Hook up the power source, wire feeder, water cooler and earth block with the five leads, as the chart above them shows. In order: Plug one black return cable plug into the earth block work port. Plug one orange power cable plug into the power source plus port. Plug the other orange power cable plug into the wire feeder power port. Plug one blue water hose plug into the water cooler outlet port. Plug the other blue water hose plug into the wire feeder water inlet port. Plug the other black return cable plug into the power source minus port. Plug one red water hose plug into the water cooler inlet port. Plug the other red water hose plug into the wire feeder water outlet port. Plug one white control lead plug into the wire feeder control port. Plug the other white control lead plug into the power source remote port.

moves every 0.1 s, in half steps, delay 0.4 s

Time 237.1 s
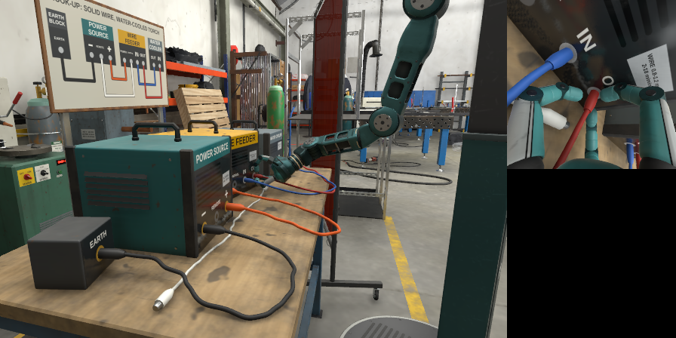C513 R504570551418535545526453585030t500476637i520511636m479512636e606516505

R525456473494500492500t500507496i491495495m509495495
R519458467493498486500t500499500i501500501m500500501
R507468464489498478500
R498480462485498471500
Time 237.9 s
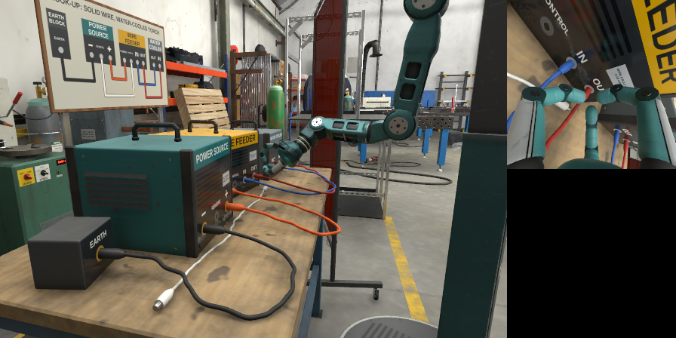C513 R511558541424550541518457588022t500480635i516509635m484509636e615518498

R492500460483496467500
R490504460483496467500
R490510460483496465500
R490516460483496465500
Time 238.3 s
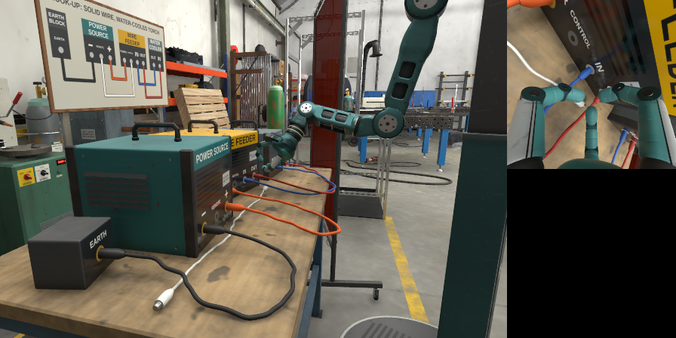C513 R510556532438572531506465593024t500480636i518510636m483510636e607516501

R490528460483496465500
R490536460485498467500
R491538464487498471500
R493534470487496475500
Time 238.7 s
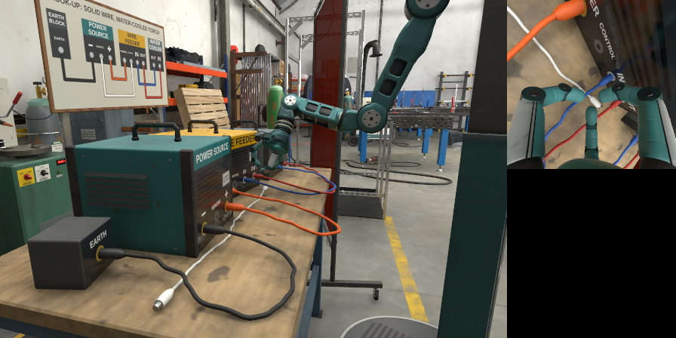C513 R508558523458589520496476597024t500480637i518510636m483510636e595513505

R497524480491498482500
R498514488494498490500
R498506494498500496500
R500502498500500498500
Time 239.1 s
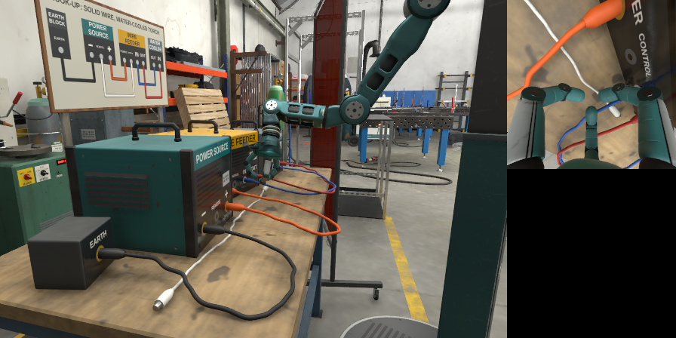C513 R507566514480598509490488599024t500480637i518510636m483510636e581506506

hold
R500500500
hold
hold
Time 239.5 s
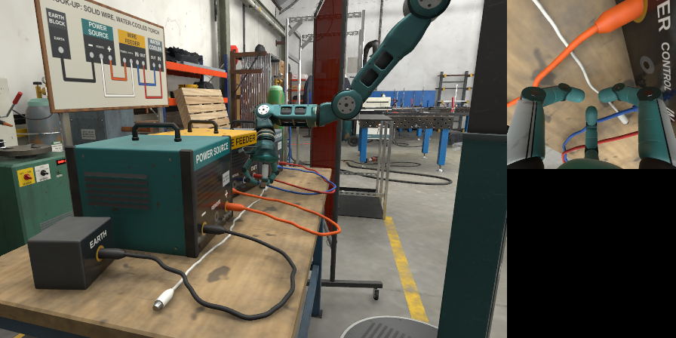C513 R507569512487599506488493599024t500480637i518510636m483510636e575502507

R498510502500498500500
R498524504500496500500
R496538506500496500500
R496546506500494500500
R498544504
R500538502
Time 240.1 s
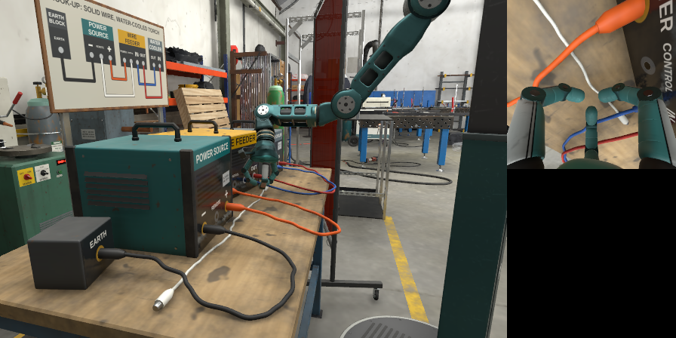C513 R507570512487599506487493599024t500480637i518510636m483510636e574502507

R500524500
R500512500
R500506500500498500500
hold
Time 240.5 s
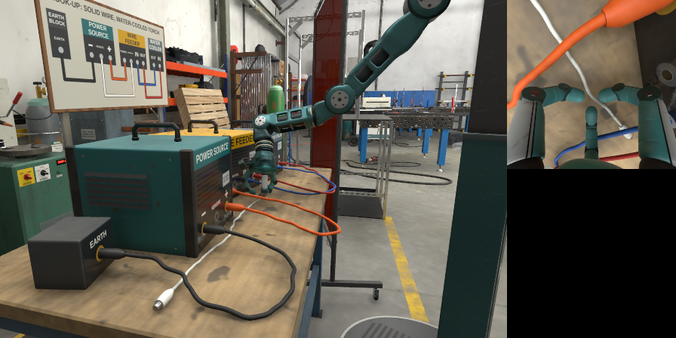C513 R506579513487599505484493598024t500480637i518510636m483510636e570498509

R500506500500500500500t500499501
Rt500502501i498499501m502499501
Rt500504501i496498500m504498501
hold
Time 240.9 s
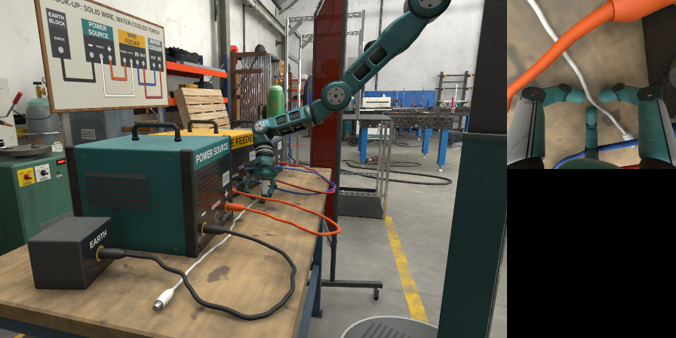C513 R506583513487599505483493598024t500480636i518510636m483510636e567495510

Rt500504501i495497500m504498501
Rt500503501i496498500m504498501
Rt500503501i496498500m504498501
Rt500503501i495497500m504498501
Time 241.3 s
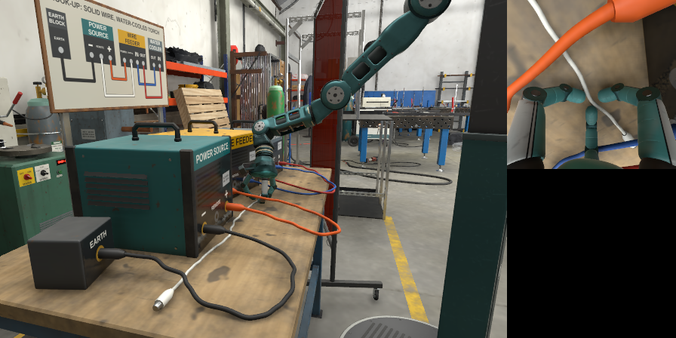C513 R506583513487599505483493598020t500482636i516509637m484509636e567495510

Rt500504501m504498501
Rt500504501i495497500m504498501
Rt500505500i495497499m500500501
Rt500501499i498499498m501499499
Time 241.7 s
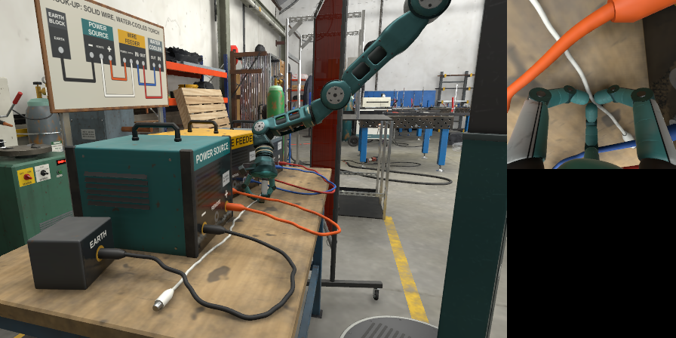C513 R506583513487599505483493598009t500487636i512507637m489506636e567495510

Rt500504497i493496495m506497496
Rt500508494i489494491m510494492
R502506500t500510493i486492489m513493490
hold
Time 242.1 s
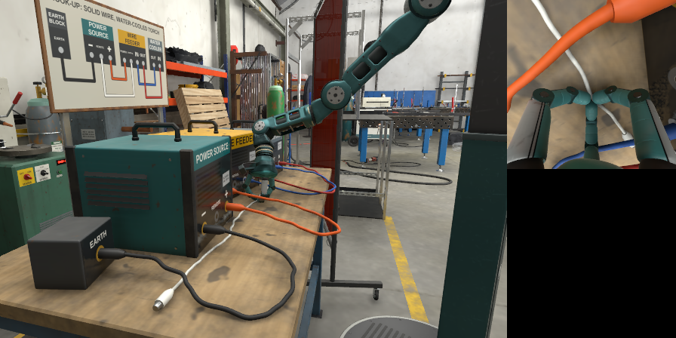C513 R506582513487599505483493598005t500490638i509505638m491505638e567495510

R510504498
R518500495
R535498485500496498500
R547494478500494500500
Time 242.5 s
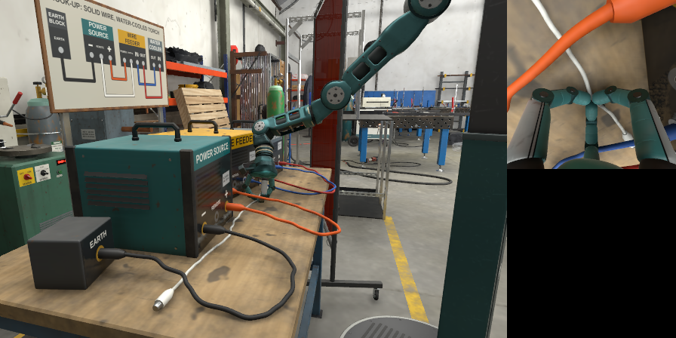C513 R506582513487599505483493598004t500490637i509505637m491505636e567495510

R557492470500492500500t500508495i488493491m512493492
R561496464500490500500t500509494i487493490m513493491
R560498458500488500500
R556500456500488500500t500509493i487492489
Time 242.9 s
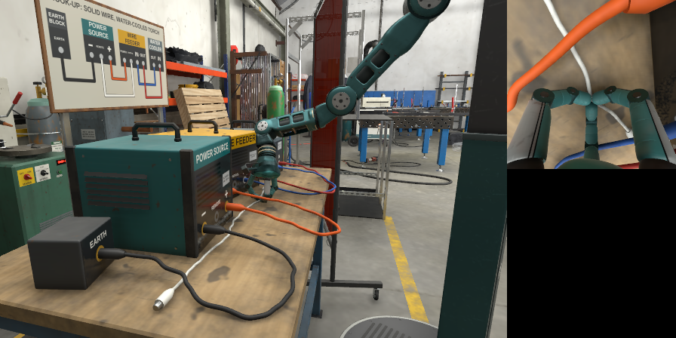C513 R509582511487599505482493598004t500490637i509505637m491505636e573501508

R544500452500490500500
R530500445498494498500t500508494i488493490m511494491
R517500437t500505496i492495493m508495494
R507502432500498500500t500504497i493496495m507496496
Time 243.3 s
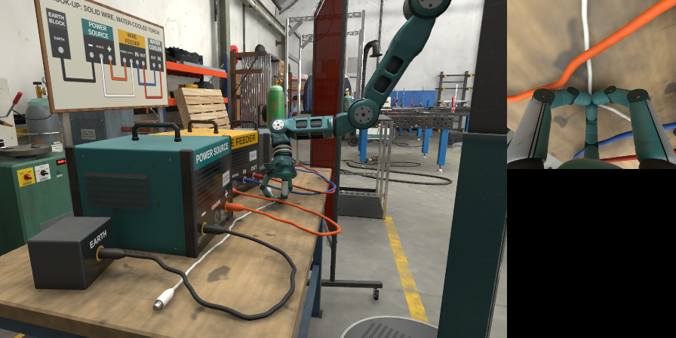C513 R522581504486599504475492596003t500491637i509505638m491505637e588510502

R503506436
R500506444m507496495
R500506460498500500500
R501506474t500504497
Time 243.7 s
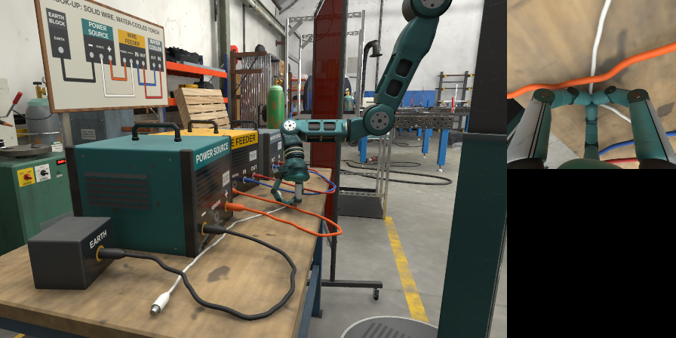C513 R529581492487599503470493595003t500491637i509505638m491505637e596514497

Rt500501498i496498496m503498497
R500504496500500500500t500494499i504502497m496502498
Rt500489499i508505498m492505499
Rt500488500i509505499m491505500
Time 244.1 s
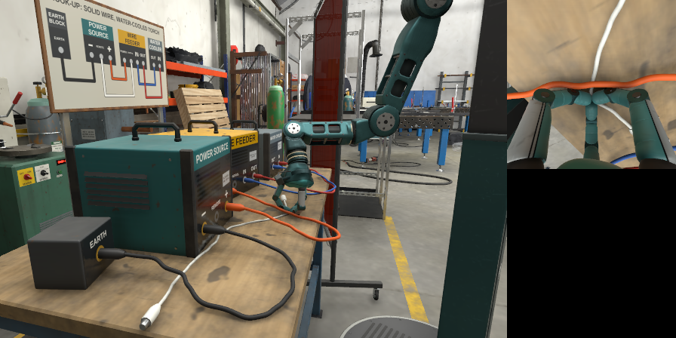C513 R529582480487599503470493595003t500491637i509505638m491505637e597514494

Rt500490501i509505501m491505501
Rt500493501i507504501m493504501
Ri506503501
Rt500497502m497502502
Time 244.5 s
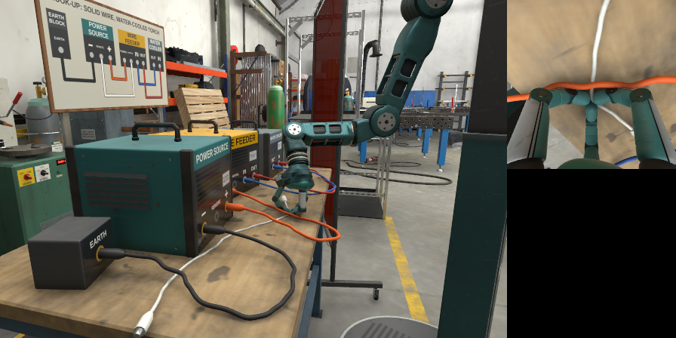C513 R529583478487599503470493595009t500487635i511506635m489506635e597514493

Rt500500501i502501500m498501501
Rt500505499i495497498m504498498
R500502500t500509497i490494495m509495495
Rt500510496i489494494m511494494
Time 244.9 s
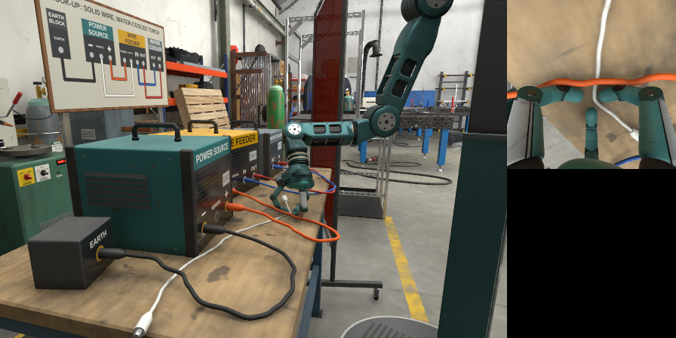C513 R529583478486599503470493595027t500478635i518511636m481511635e597514493

Ri492495495
Rt500503499i497498499m504498499
Rt500499502i501501503m499501503
R500498500t500498503i504502504m496502504
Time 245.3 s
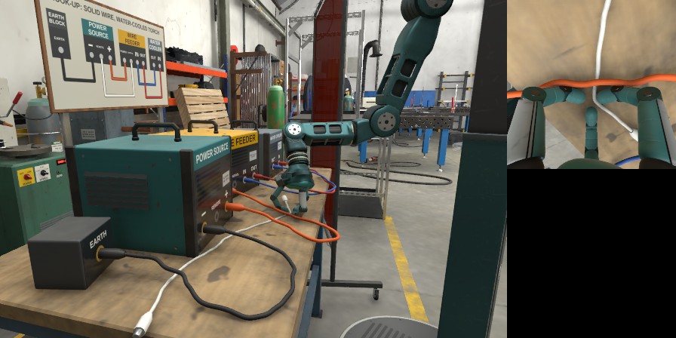C513 R529583478486599503470493595017t500483634i514508633m485509633e597514493

R500490500t500496503i505503504m494503504
R498478500t500492502i508505503m492504503
R498464502500504502500t500490502i510506504m492505503
R500452506500510504500i509505503
R502448512502516504500i507504502m496502501
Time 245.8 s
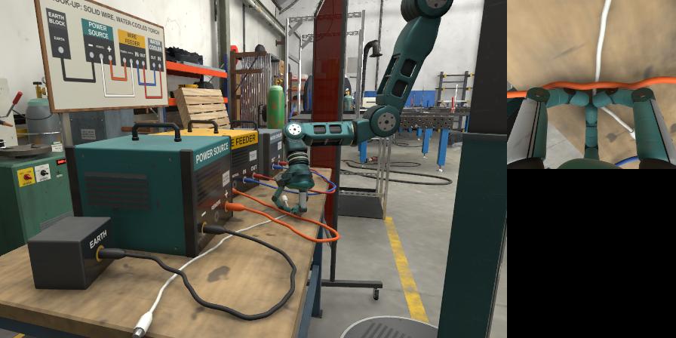C513 R529583478486599503470493595008t500487633i510506632m490506632e597514493

R501450516504522506500i503502500
R499456520504530510500i501500500
R499462522506534512500
R499468522508536512500
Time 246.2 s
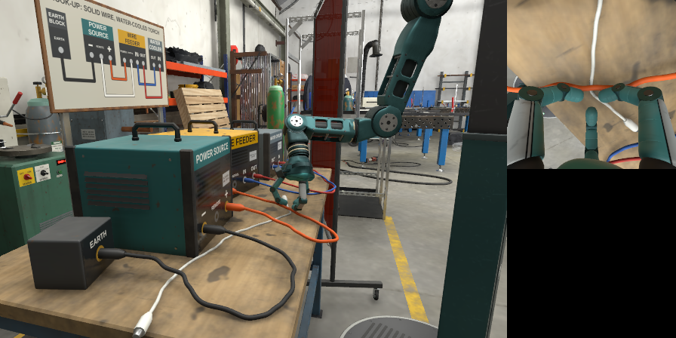C513 R529575479485599503473492596028t500477636i519511636m481511636e599515493

R499472520508536512500
R501480522508534512500
R499486522510534510500
R499492522510536510500
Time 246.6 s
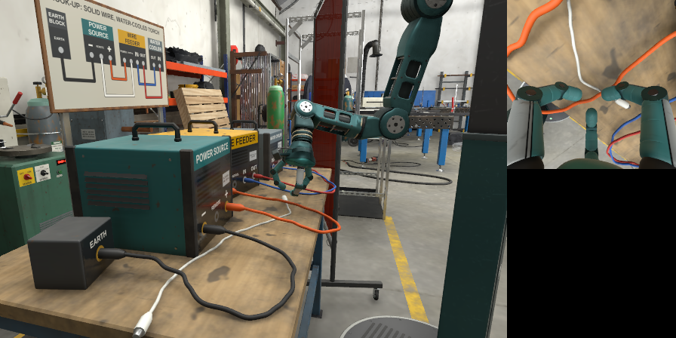C513 R529565483479597510494488599033t500475637i522513636m479512637e605516494

R499496522510536510500
R499498522512534508500
R497498522512534508500
R497502522512534508500
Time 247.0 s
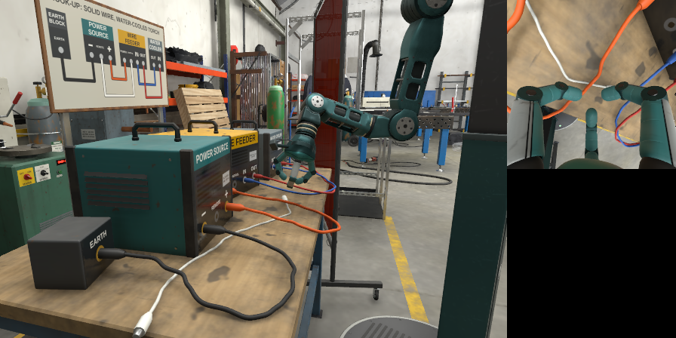C513 R529560488476594522522483596033t500475637i522512637m479512637e611517493

R499508522514534507500
R499516520514536507500
R497522520514536507500
R497526522514534505500
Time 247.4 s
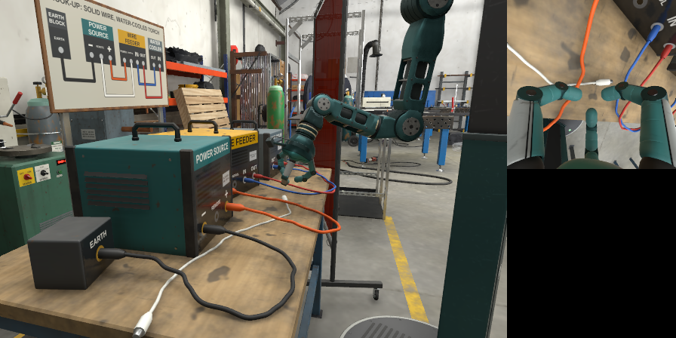C513 R528559494477590536548478585033t500475637i522512637m479512637e614518493

R497530522512534502500
R497530520512530502500
R497524516510526502500
R498516510508518502500
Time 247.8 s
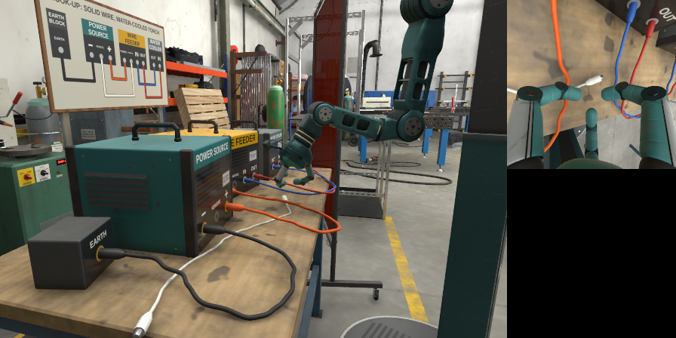C513 R528563499485585550570474566033t500475637i522512637m479512637e614518492

R498510506504510500500
R502506504502506500500
hold
hold
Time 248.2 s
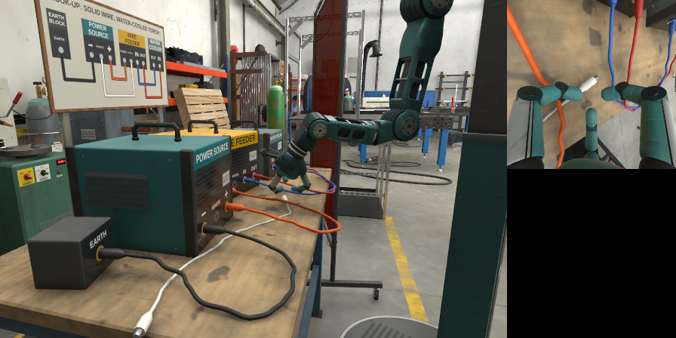C513 R528569504496580560584470546033t500475637i522512637m479512637e610517491

hold
R498506508500504500500
R497514518500510500500
R499526524500514500500
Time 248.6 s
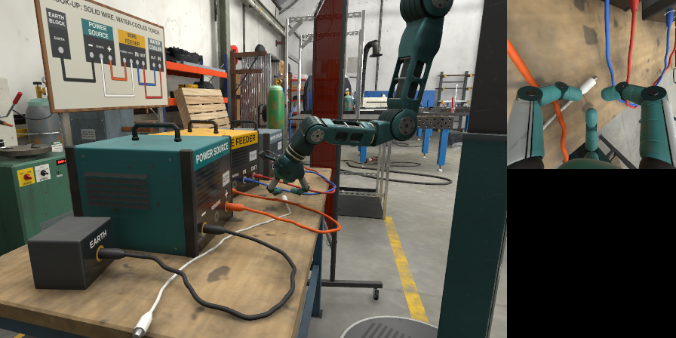C513 R528570504499579561586469540033t500475637i522512637m479512637e608517490

R499534526500514500500
R499538522500512500500
R500536512500508500500
R500526504
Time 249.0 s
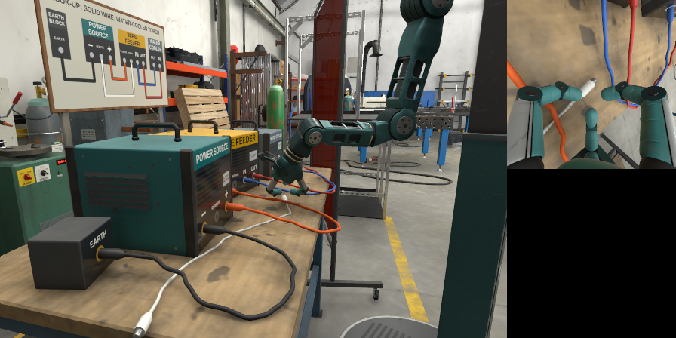C513 R528572507502579561588469536033t500475637i522512637m479512637e607517490

R500516502
hold
Rt500505500i496497500m504498500
hold
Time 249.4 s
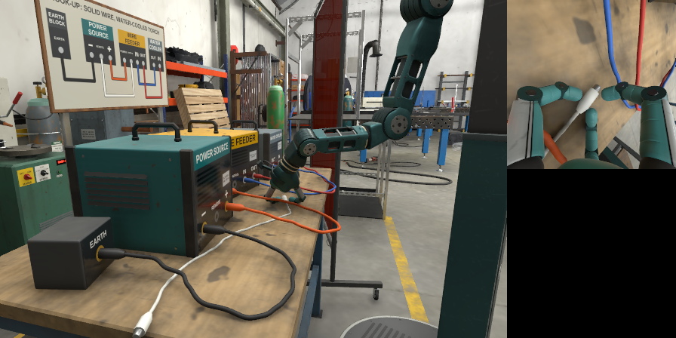C513 R528580511507579561591469529032t500476636i522512637m479512636e604516490

Ri496497500
Rt500503501i496497500m503498501
Rt500503501i496497500m503498501
Rt500500501i496497500
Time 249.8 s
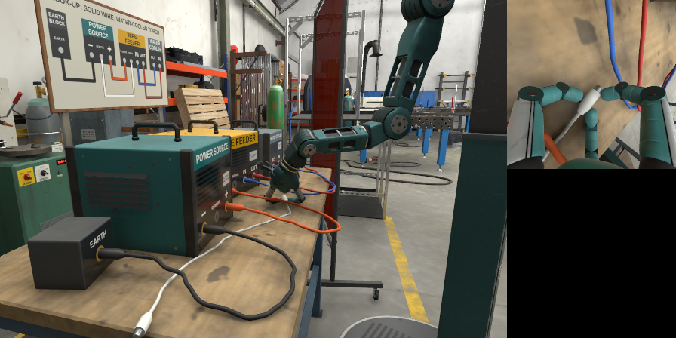C513 R527580511507579561591470529028t500478636i520512637m481511636e603516490

Rt500499500i499500500m499500501
Rt500502498i495497497m503498498
R504506502
R504496502t500503498
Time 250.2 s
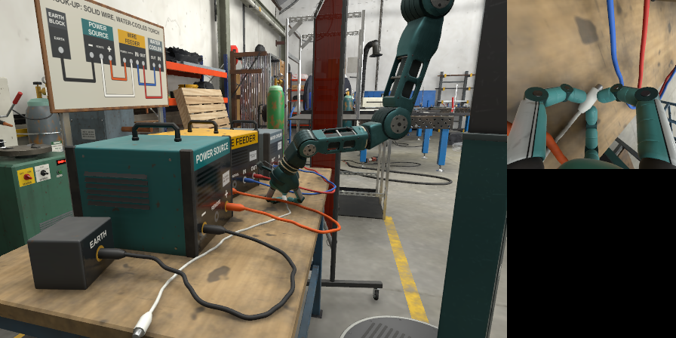C513 R527580510507579561591470529019t500483637i516509637m484509636e603516490

R504484502i498498499
R502468502t500504498i499499500m504497498
R502462500t500505498i499499500m505496497
R500470500t500506497m506496496
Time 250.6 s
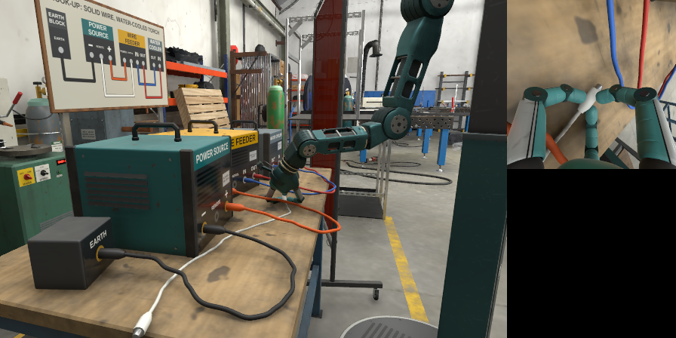C513 R528580511507579561591469529017t500482636i513508635m485509635e603516490

R498482500i497498499m507495495
R498492500t500507496m508494495
Rm508494495
Rt500507495m508494494
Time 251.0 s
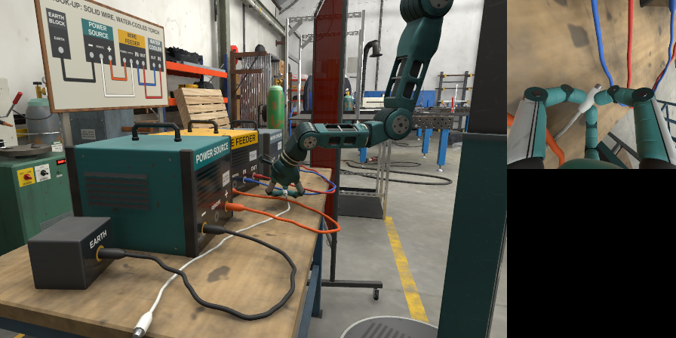C513 R528574511507579561591469529016t500483637i512507635m485509636e605516491

Rm508494494
R500498500500498500500i499499500m508493494
R496498500500494500500m508493494
R492496500502488500500i500499501m507493494
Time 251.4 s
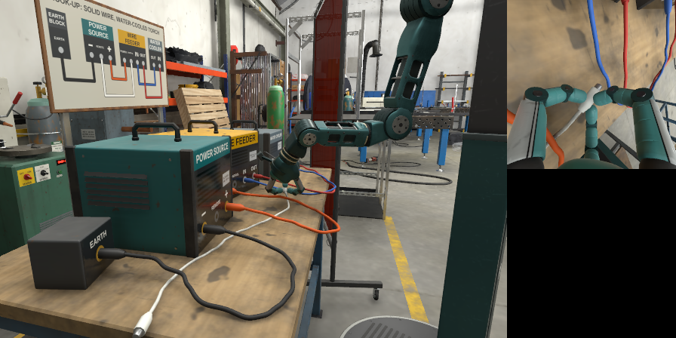C513 R528572511507579561591469529015t500483637i510506634m485509636e605516491

R490492500502482500500m507493494
R486490497504474500500m507492494
R482488497504468500500m507492493
R480486497504464500500t500508494i500499501m507492493
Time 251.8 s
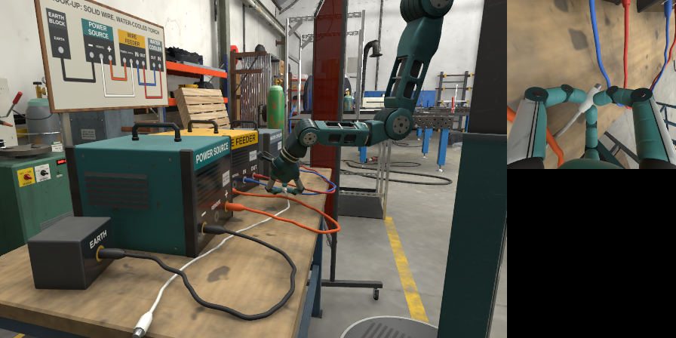C513 R527572511505579562590469532015t500483637i510506634m485509636e605516491

R480486499504464502500i501500501m507492493
R480486499504464502500i500499501m508491493
R480486499504464500500t500509493i499499500m509491491
R476486499506464502500t500510493i498498500m510490491
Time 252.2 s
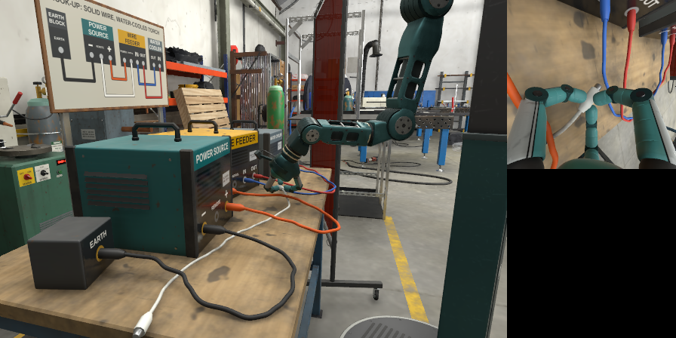C513 R523570510492577564581468549015t500483637i510506635m485509636e607517491

R472484503506464504500t500510492i497498499m510489490
R466484507506466504500i498498499m510489490
R460484510508466506500m510489490
R453484512508464508500i498498500m510489490
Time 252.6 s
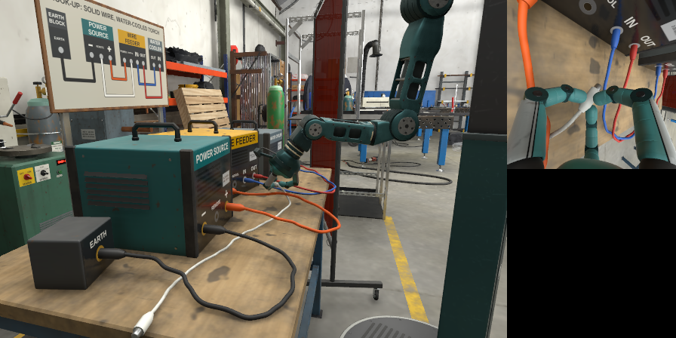C513 R518566510474574562565466568015t500483637i510506635m485509636e610517492

R449482512508466510500i499498500m510489490
R449486514508468510500i499498500m510489489
R455496514506472508500m510489490
R461508512504478506500t500507494i501500501m507492493
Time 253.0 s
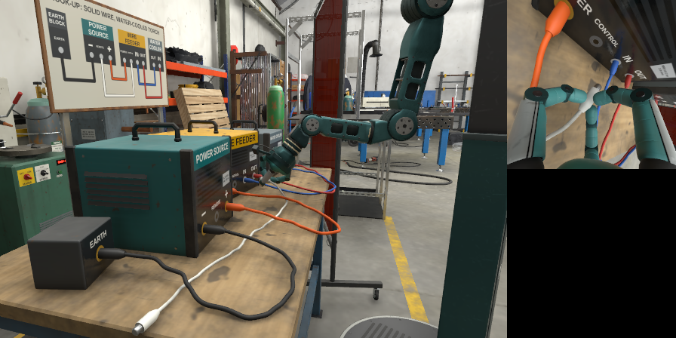C513 R510563512455570556547465581015t500483637i510506635m485509636e610517493

R467524513502486504500i501500501m507492493
R474534511502492504500t500509494i501500501m508491493
R484540507i500499501m508491493
R490534506500498500500t500510493i499499500m509491492
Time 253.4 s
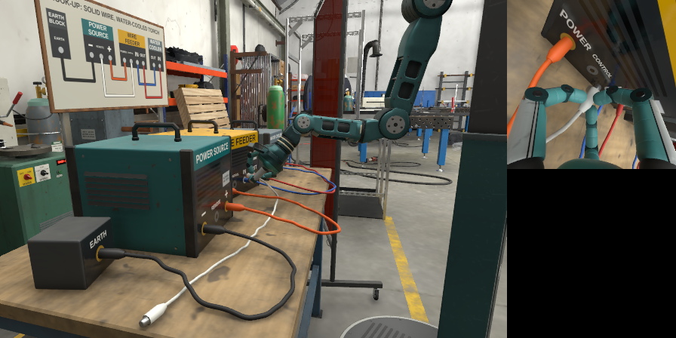C513 R499561514439563547530463588014t500483637i510506635m485509636e606516495

R494522504i498498499m510490491
R496510502t500509493i499499500m509490492
R500506500t500507495i500499500m507492494
Rt500507496i494496495m508495496
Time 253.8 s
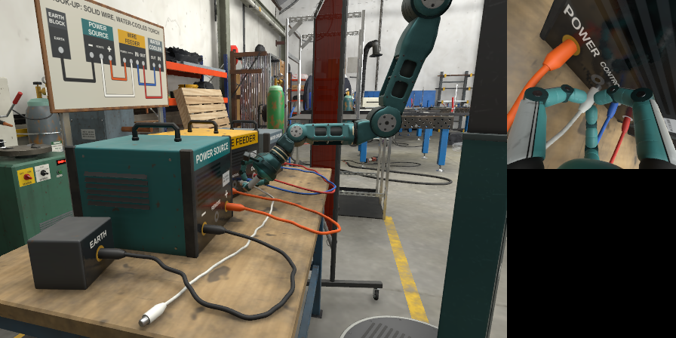C513 R494569516435562545526463589015t500483637i511506636m485509636e600515497

Rt500508496m509495495
Rt500509495i492496494m510494494
Rt500510494i494496496m512493493
R500500500t500511493i494497497m512493492
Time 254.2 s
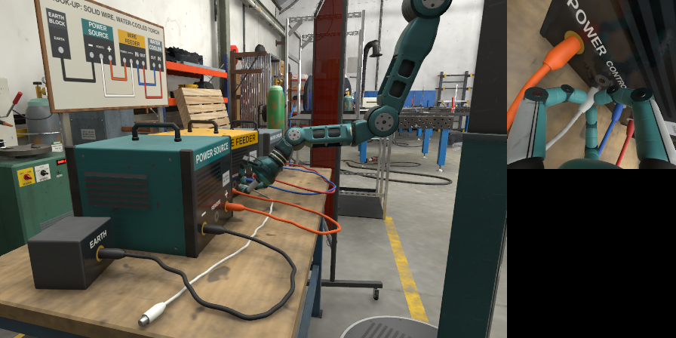C513 R493571517435562545526463589015t500483637i511506636m485509636e599515497

R498500502m513493491
R494498502502498500500
R492498504t500509495i499499501m510494494
R492498504502498498500t500509494
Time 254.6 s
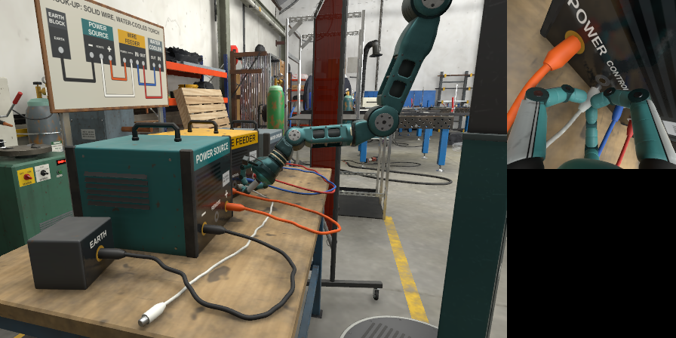C513 R493571517435562544526463589011t500483638i506504631m485509637e599515497

R492498506502498498500
R492498506
R492498504
R488496506t500510494i498499500m512493492
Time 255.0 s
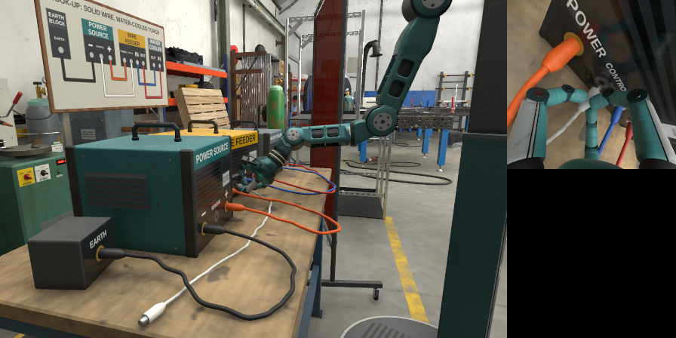C513 R492571517435561544525462589010t500483638i505503631m485509637e598514497

R488496508504500506500t500511493i497498499m513493491
R490494508511500516500t500512492i496498499m514492490
R496496504515500521500t500511493i498499500m513493491
R496490504517500523500t500512492i497498499m514492490
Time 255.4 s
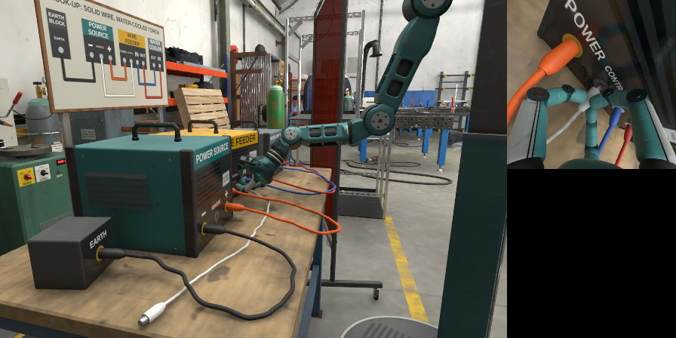C513 R491571518435562544524461589010t500484638i505503631m485509638e596514498

R494490504513500519500
R492492506508500510500t500513491i496498498m515491489
hold
R490494508
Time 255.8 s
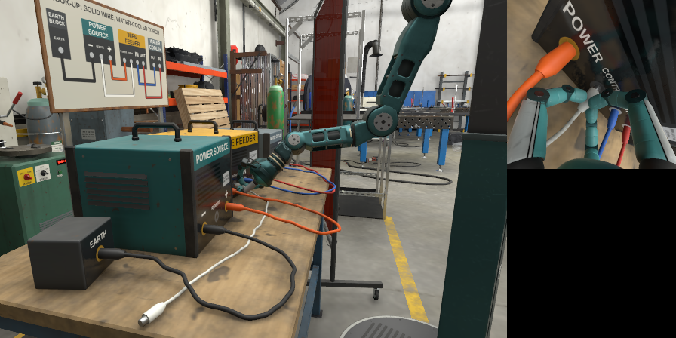C513 R490570518429551548528457586009t500483639i504502631m485509638e598514497

R490496508
hold
hold
R494498504
